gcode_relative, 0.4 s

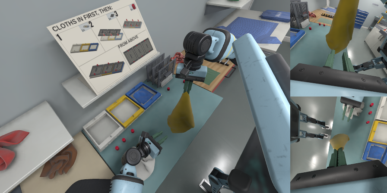R 445 -62 380, -9 19 -98, 91 41 -1, 2. L 450 95 168, -8 -93 -37, -100 8 1, 25. Base. Camera 279 320 821, 50 -42 -76, -72 -69 -9

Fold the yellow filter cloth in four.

T1 G91 G1 X-2.7 Y-0.6 Z0.1 A0.0 B0.0 C14.8 S0.0
T2 G91 G1 X3.6 Y1.7 Z0.4 A-0.5 B0.0 C-2.5 S24.6
